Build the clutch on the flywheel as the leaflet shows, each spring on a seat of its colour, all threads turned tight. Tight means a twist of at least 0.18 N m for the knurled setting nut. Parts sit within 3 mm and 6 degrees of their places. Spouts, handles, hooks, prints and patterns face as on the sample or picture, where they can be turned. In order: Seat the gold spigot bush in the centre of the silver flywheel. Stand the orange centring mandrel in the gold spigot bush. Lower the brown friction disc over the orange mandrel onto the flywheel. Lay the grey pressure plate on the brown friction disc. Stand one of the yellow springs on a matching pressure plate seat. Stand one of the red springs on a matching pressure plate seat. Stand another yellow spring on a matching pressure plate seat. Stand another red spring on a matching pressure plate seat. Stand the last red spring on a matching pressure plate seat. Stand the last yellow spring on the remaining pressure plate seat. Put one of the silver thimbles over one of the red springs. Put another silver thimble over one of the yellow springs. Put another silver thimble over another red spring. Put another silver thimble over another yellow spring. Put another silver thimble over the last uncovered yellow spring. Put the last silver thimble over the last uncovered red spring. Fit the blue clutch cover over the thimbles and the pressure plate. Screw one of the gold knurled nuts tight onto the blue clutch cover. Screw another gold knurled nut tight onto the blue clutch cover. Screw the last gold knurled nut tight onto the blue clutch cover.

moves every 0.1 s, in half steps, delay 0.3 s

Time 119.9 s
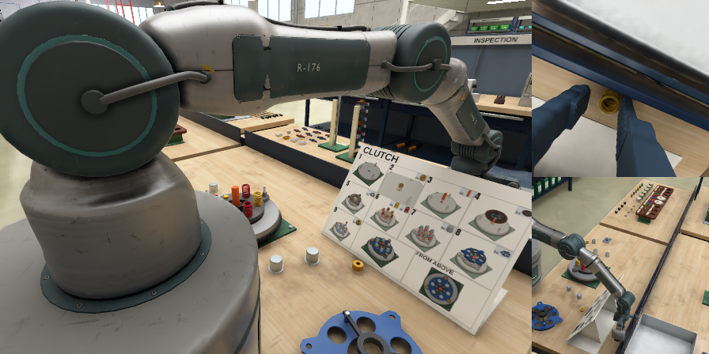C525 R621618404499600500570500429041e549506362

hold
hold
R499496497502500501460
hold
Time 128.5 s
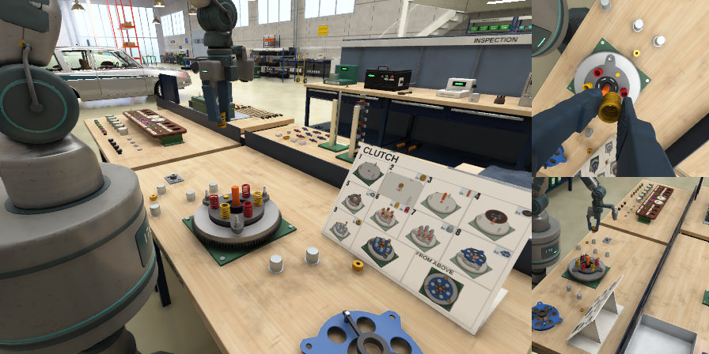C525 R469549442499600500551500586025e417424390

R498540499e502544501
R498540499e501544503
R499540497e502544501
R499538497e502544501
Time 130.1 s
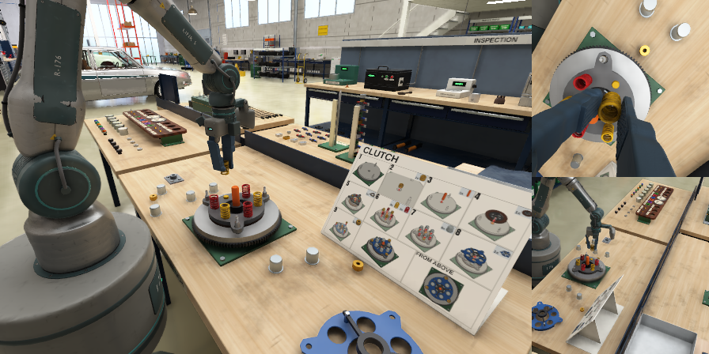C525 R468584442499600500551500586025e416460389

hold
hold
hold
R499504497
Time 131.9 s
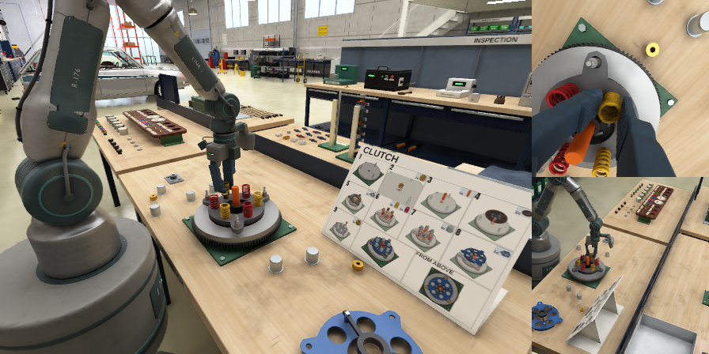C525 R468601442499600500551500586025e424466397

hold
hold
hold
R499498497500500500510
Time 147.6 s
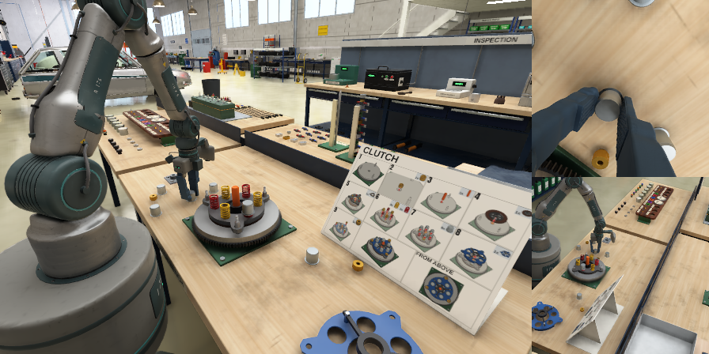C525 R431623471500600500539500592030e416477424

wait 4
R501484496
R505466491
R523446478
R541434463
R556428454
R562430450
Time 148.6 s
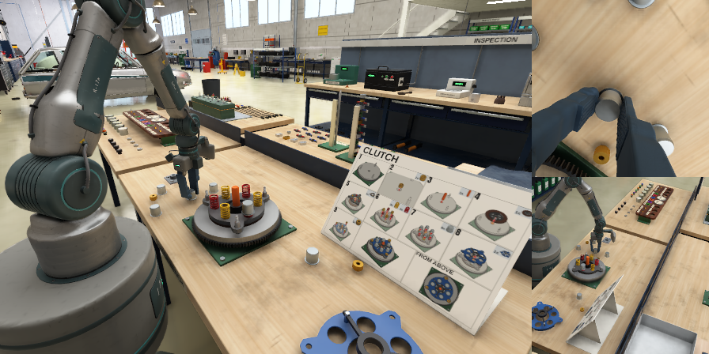C525 R432620471500600500539500592030e415475422

R565434447499500497500
R569438444
R571442442
R574446441
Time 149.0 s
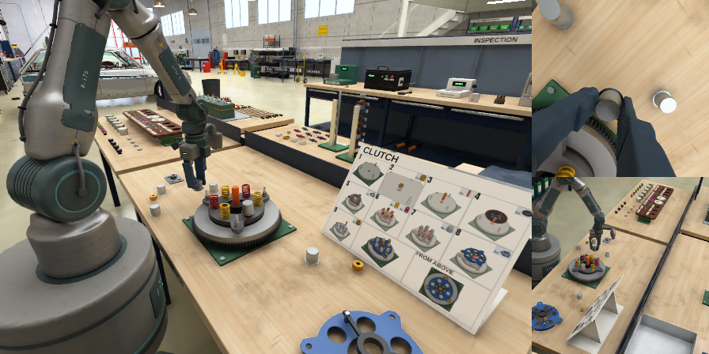C525 R442606462499600501539500592030e416468408

R574458441501500498500
R569474444
R548498460
R527514478
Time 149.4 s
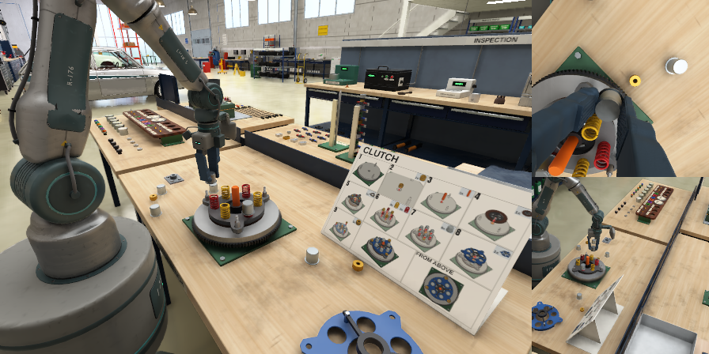C525 R457595451500600501539499592030e416464396

R509516493
hold
hold
hold
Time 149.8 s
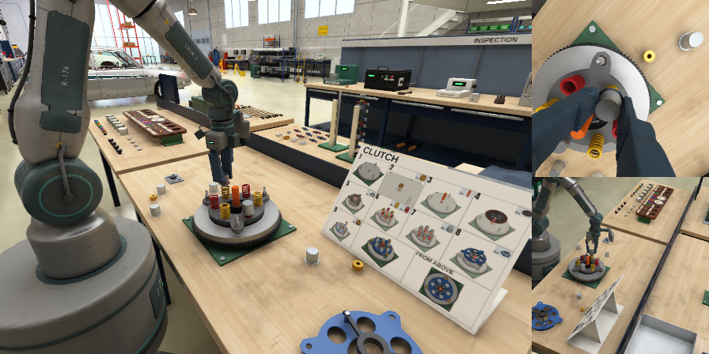C525 R468593443500600501539499592030e419464392

R499502497
R499508497498500499500
R499512497
R499510497
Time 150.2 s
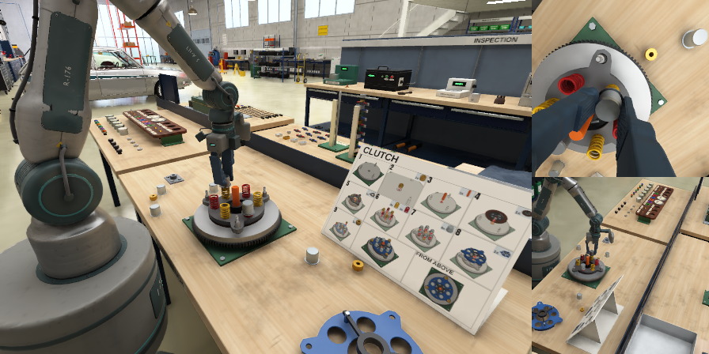C525 R468594443501600501539499592030e419464393

hold
hold
hold
R499510497
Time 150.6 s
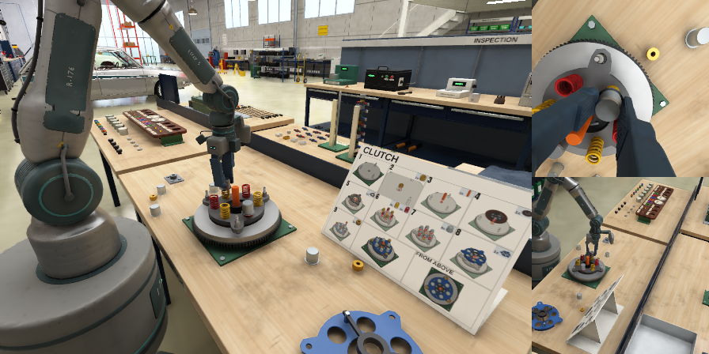C525 R468597443501600500539500592030e421465394

R499524497
R498528499
R498522499
R499510497
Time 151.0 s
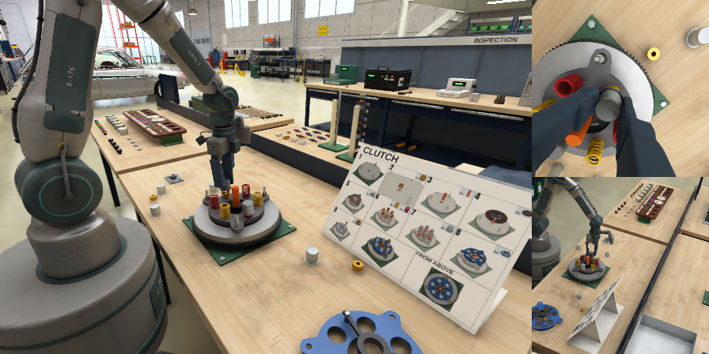C525 R468598443501600500539500592030e421465395

hold
hold
hold
R499498497500500500510
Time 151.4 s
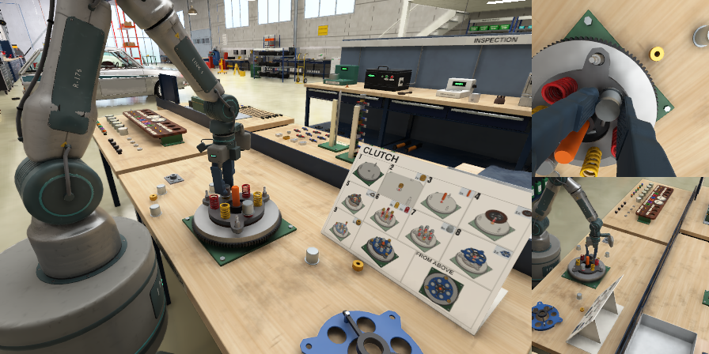C525 R468603443501600500539500592030e424467397

R499498497500500500509
hold
hold
hold
hold
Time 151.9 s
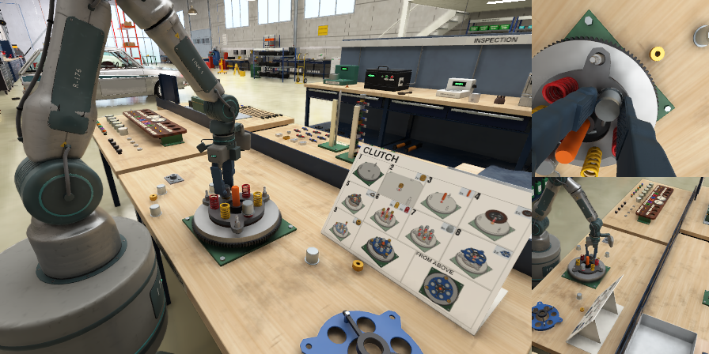C525 R468603443501600500539500592032e424467397

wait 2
R500496500
R499492502
R499480502
R497466503500498500500
R488458521502490501500
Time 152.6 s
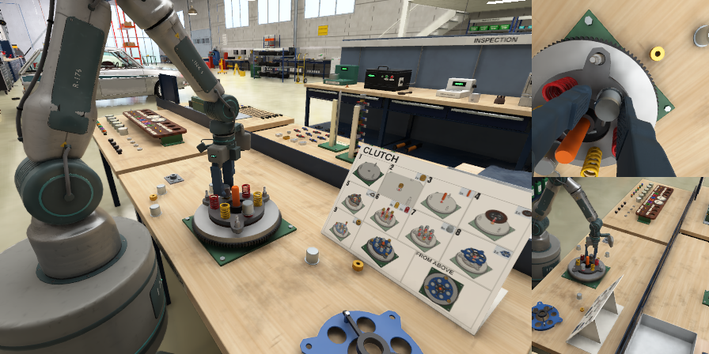C525 R468603443501600500539500592039e424467397

R475460546502480501500
R465482570500470500500
R457504585500464500500
R455524590499462502500
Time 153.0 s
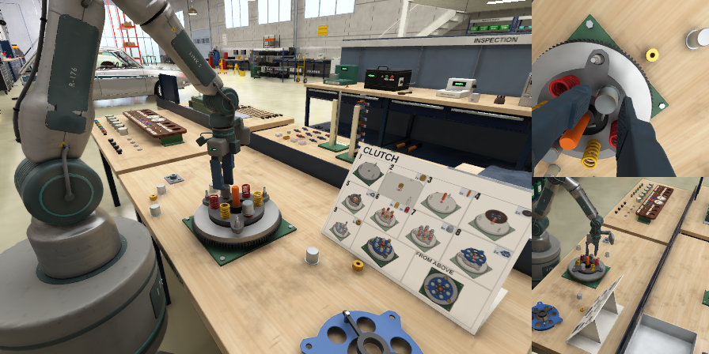C525 R467597445501600500537499593039e421465395

R453530590502462501506
R453534590502462501500
R454536588502462501500
R457542585502464501500
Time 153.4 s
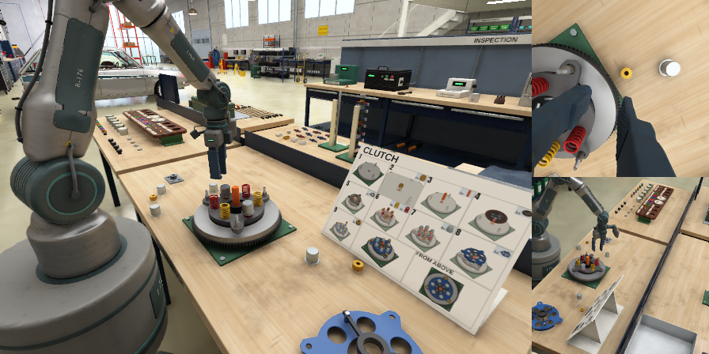C525 R459597461500600500514500599039e420468404

R460546577502468501500
R470540555502476501500
R482530532502486501500
R494514511
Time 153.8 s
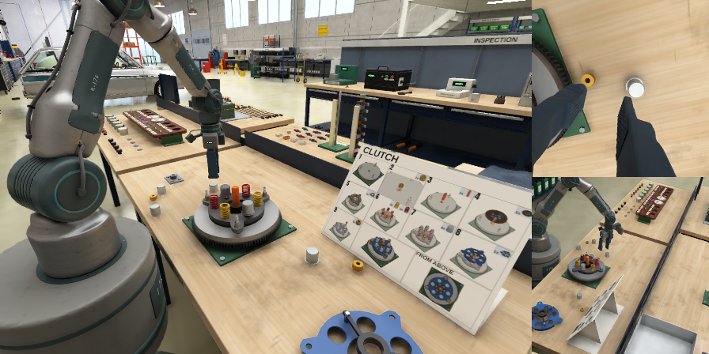C525 R450605480501600500487500599045e420475418

hold
R499498497502500501500
hold
hold
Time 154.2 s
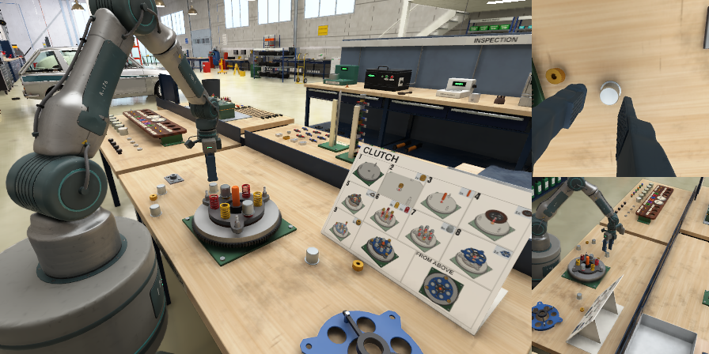C525 R446612488500600500475500597045e420480426

R499508497
R499518496
R501534496
R501544496
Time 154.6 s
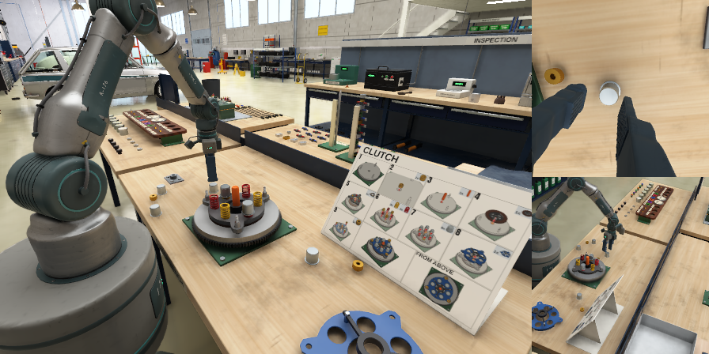C525 R446612488500600500475500597045e420480426

R499540497
R497528497
R498512495
R499504496
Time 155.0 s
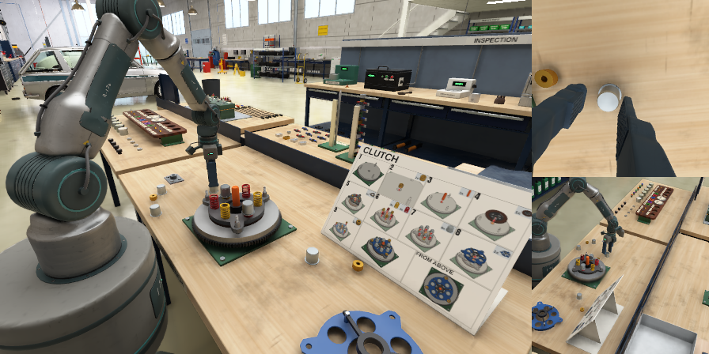C525 R446619488500600500475500597045e422483430

hold
hold
R499496497500500500460
R499496497500500500460
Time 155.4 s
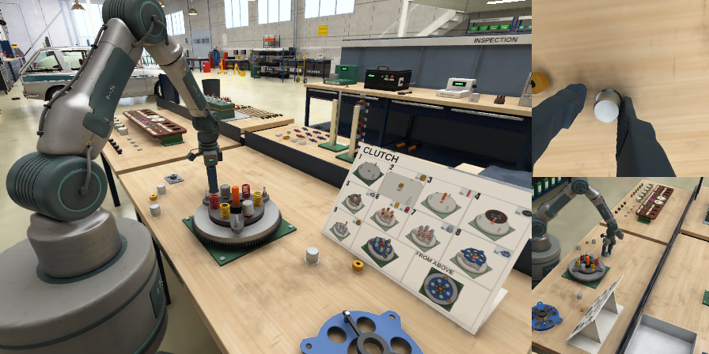C525 R446623488500600500475500597045e423485432

R499496497500500500460
hold
R499498497500500500469
hold
hold
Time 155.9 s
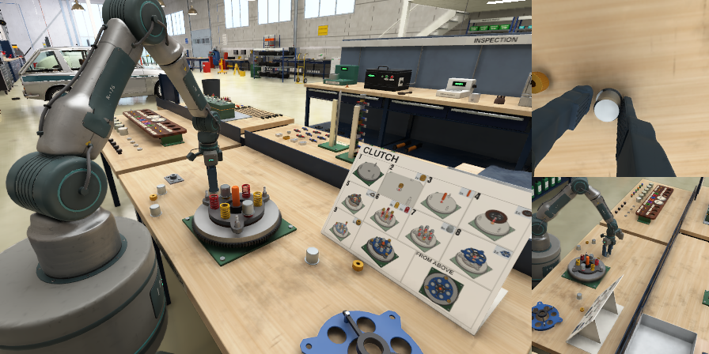C525 R446623488500600500475500597031e423485432

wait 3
R501484496
R505470491500498500500
R518450474500494500500
R531438456500490500500
R542432441500486500500
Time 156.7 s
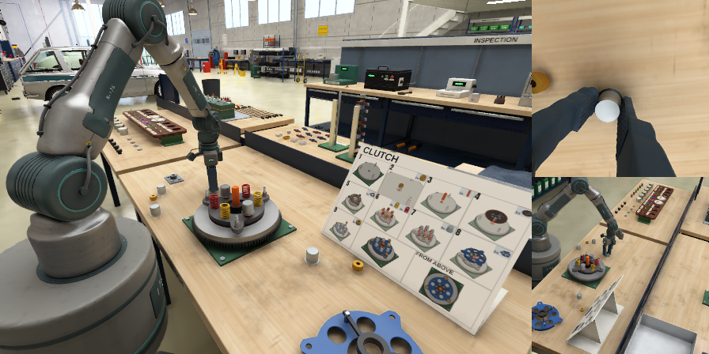C525 R446622488500600500475500597030e423484432

R547436434500484500500
R550440431500482500500
R553444429498482499500
R553448428498482499500
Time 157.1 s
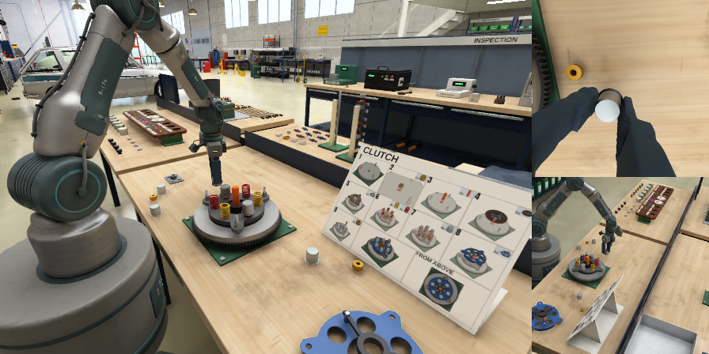C525 R452611480500600501468499595030e423477421

R553450428498482499500
R556454424499482497500
R557460423499480497500
R556472424498480499500
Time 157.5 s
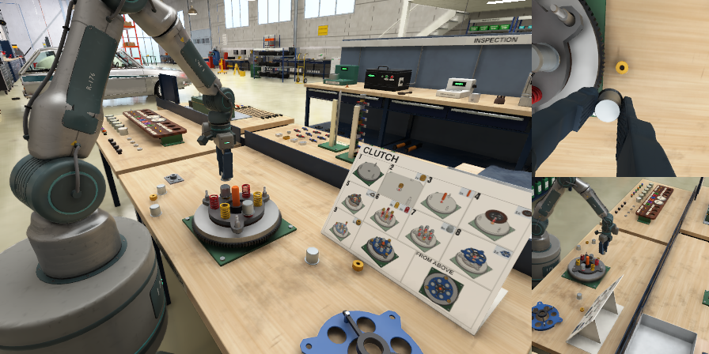C525 R463600466499600501456499590030e424470408

R553484429498482499500
R536504451
R518516474498494499500
R503516491
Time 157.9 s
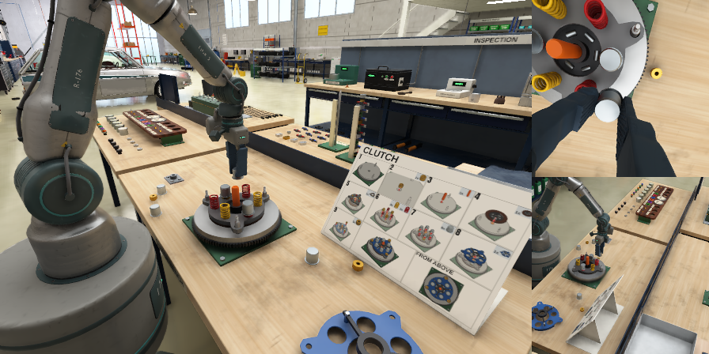C525 R474592451500600502444499583030e424467397

hold
hold
hold
R498504499
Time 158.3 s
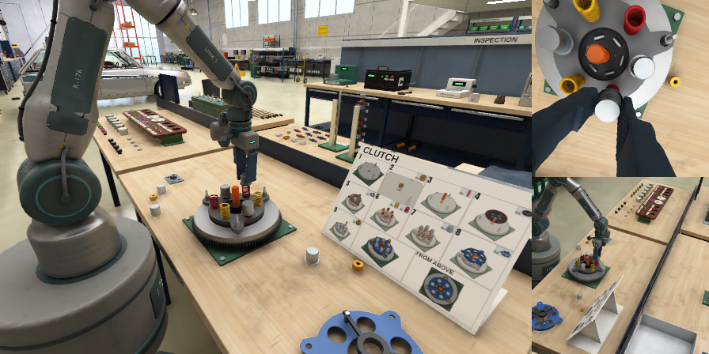C525 R480594444500600501439499580030e427467396

R498508499
R499512497
R501508498
R501504498
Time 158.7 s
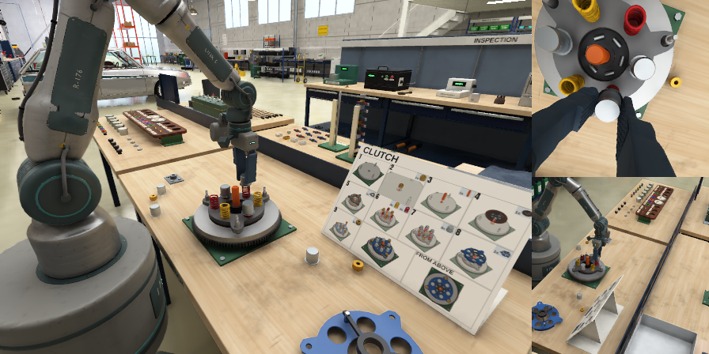C525 R480594444500600500439500580030e427467396

hold
hold
R499510497
R499522497
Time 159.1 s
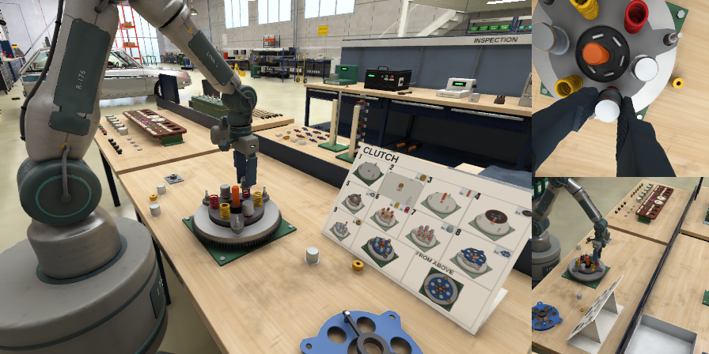C525 R480597444500600500439499580030e428468397

R499528497
R498522499501500498500
hold
R497502497
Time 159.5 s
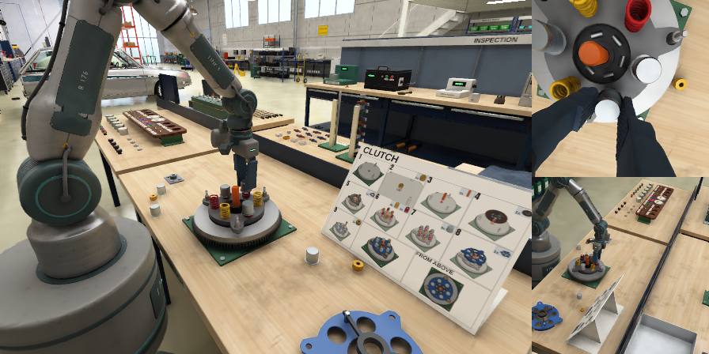C525 R480600444500600500439500580030e429469398

hold
hold
hold
R499498497500500500510
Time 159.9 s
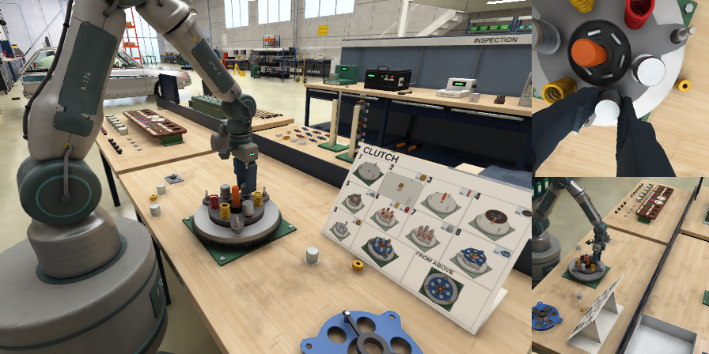C525 R480603444501600501439500580030e430470400

R499498497500500500509
hold
hold
hold
hold
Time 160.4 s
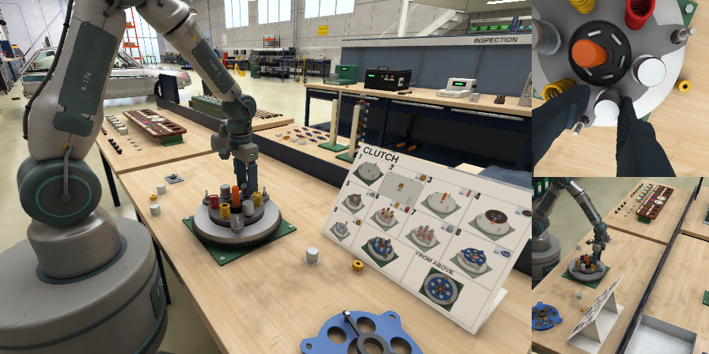C525 R480603444500600500439500580040e430470400

R498496499
R497492501
R497478501
R499460497
R506430489
R516410478
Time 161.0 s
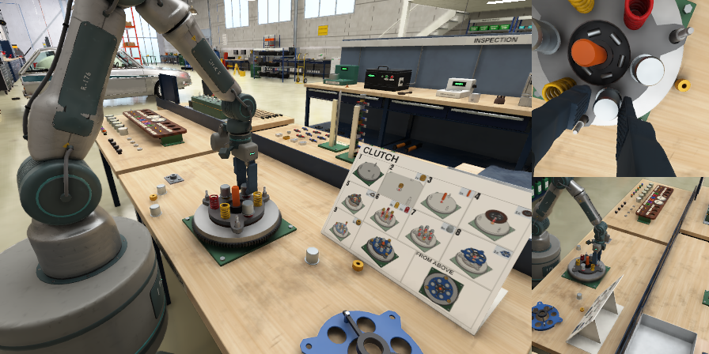C525 R479602445500600500439500580040e430470400

R537420456
R556450431499500502506
R570484416
R574508412
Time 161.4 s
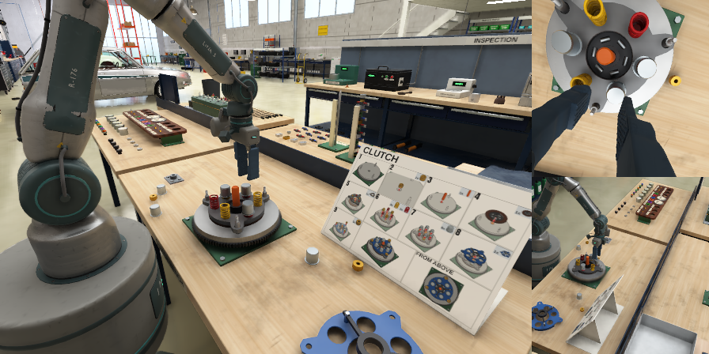C525 R482587442501600501439500580040e425466394

R572526411
R571536413
R568546416
R567550418
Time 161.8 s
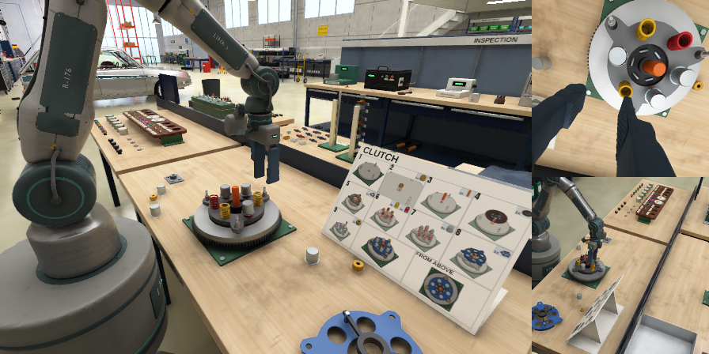C525 R494585428499600501439499580046e428465388

R567556420
R563560423
R560564426
R554564432
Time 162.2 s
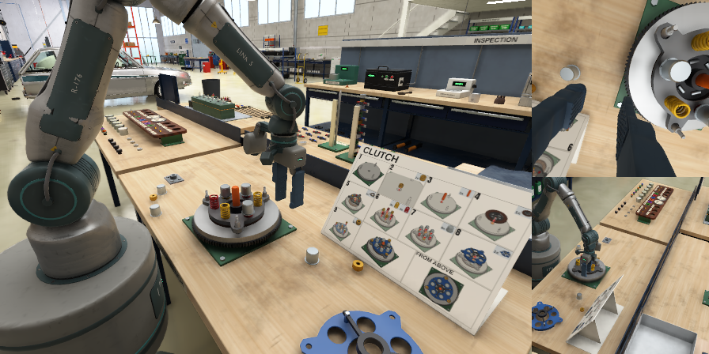C525 R510595409499600501439499580046e439470385

R539556450
R523542472
R508520488
R501506496
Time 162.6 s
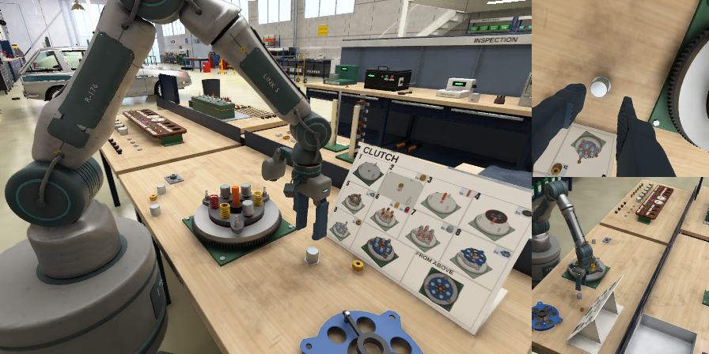C525 R523608394499600501440499580046e453477381

hold
hold
hold
R497498501
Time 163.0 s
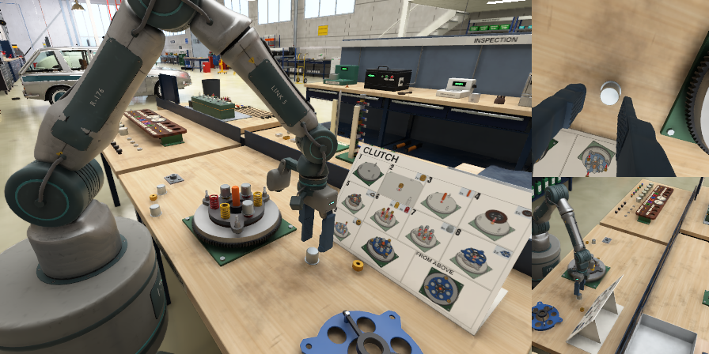C525 R525612392500600501439499580046e458480380

R497498503
hold
hold
hold
R498506499
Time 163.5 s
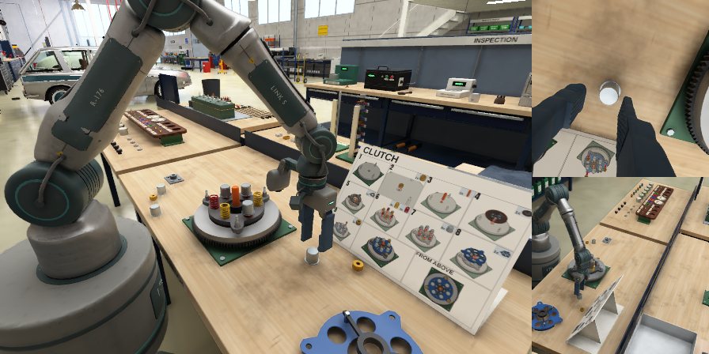C525 R525612392500600500439500580046e458480380

R498518499
R498536499
R498544499
R499540497
R501526498
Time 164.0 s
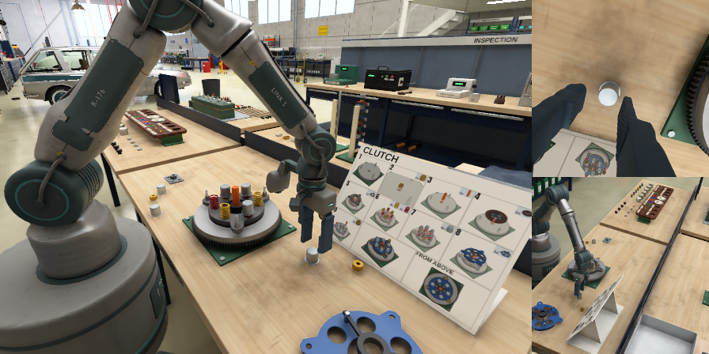C525 R525614392500600500439500580046e459481380

R499512497
R500504500
hold
hold
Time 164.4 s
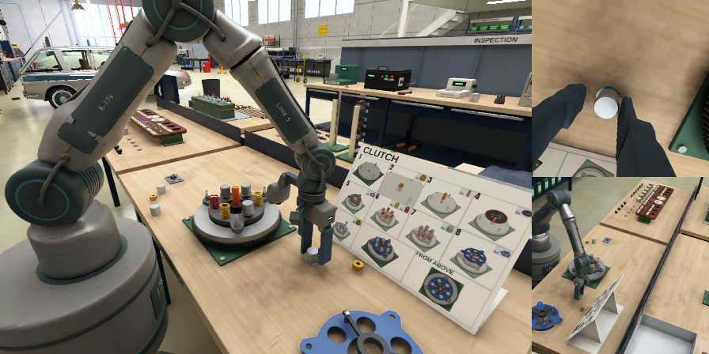C525 R525621392500600500440500580046e464485381

R498496499500500500460
R498496499500500500460
R498498499501500498460
hold
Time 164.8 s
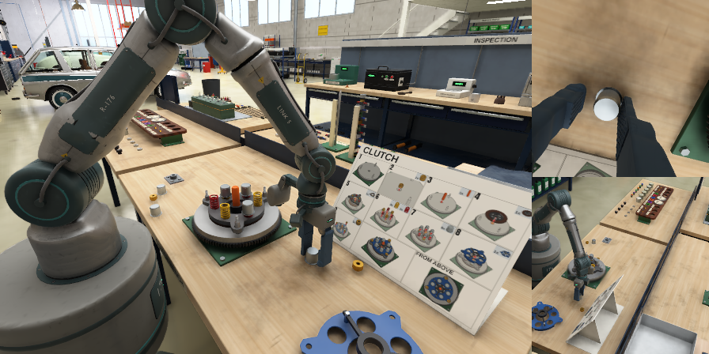C525 R525623392500600500440500580046e465486381

hold
hold
R497496501500500500468
hold
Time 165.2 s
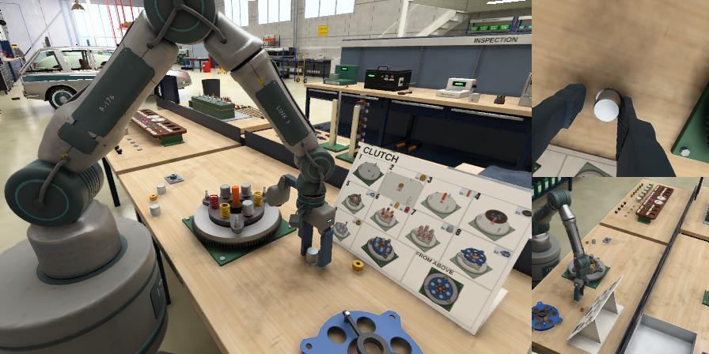C525 R525623392501600501440500580041e464485381

hold
R498498499
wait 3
R494482504
R490462511
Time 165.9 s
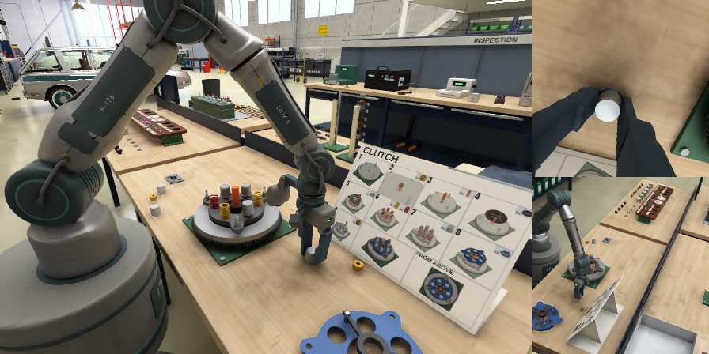C525 R525623392500600501440500580030e464485381

R472440530
R455430548
R442428562
R437430569
R434436574
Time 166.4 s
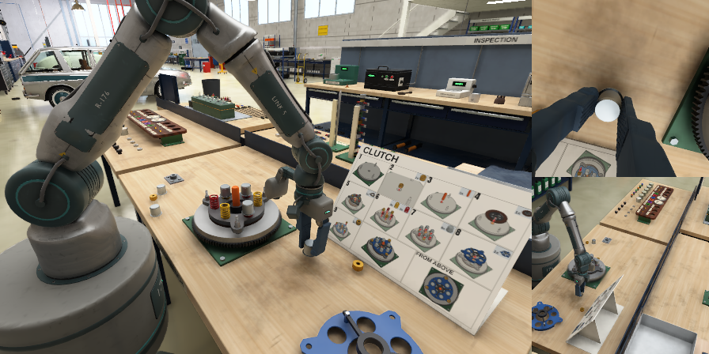C525 R524618393501600501440500580030e459481382

R433440576
R430444577
R428448577
R428460578
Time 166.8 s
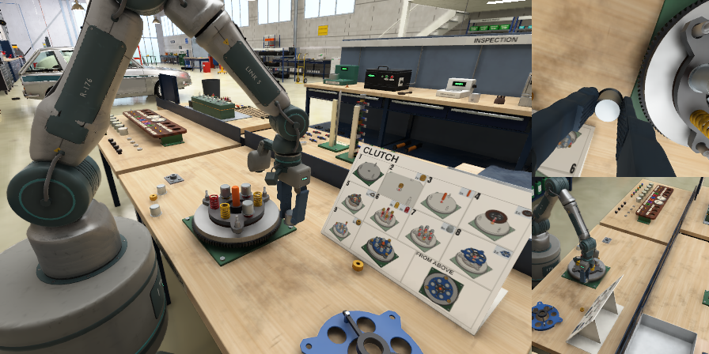C525 R512604406501600500440501580030e444472386

R431476575
R451498555
R473516529
R490518509
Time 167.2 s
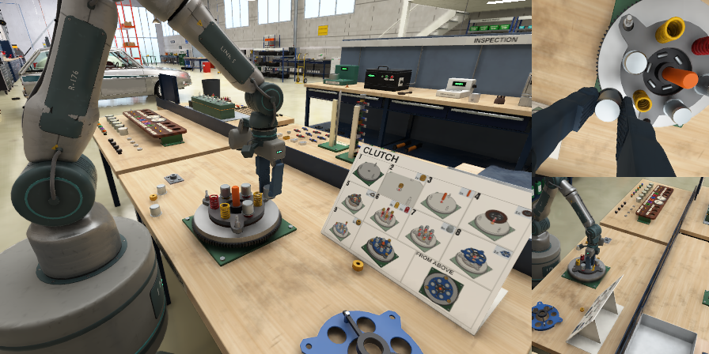C525 R496592424501600500440501580030e431467389

hold
hold
hold
hold
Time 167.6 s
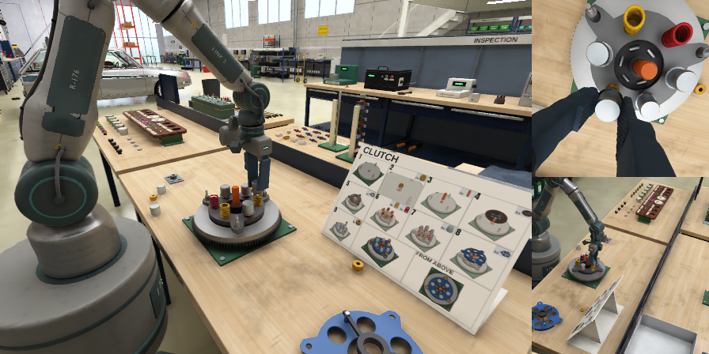C525 R489594432500600500440500580030e430467392

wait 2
R499496496
hold
R499498497
hold
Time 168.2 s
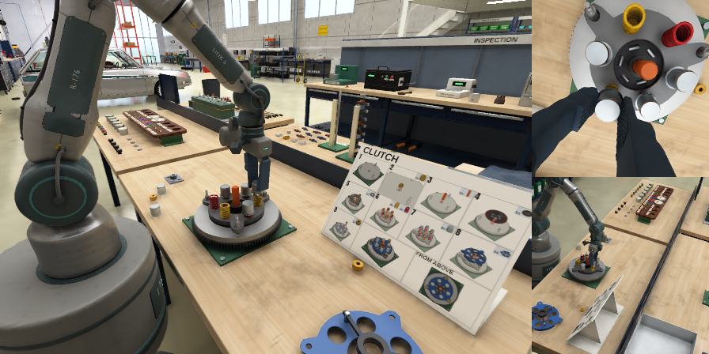C525 R489594432500600501439500580030e430467392

hold
R499502497
R499508497
R501512498
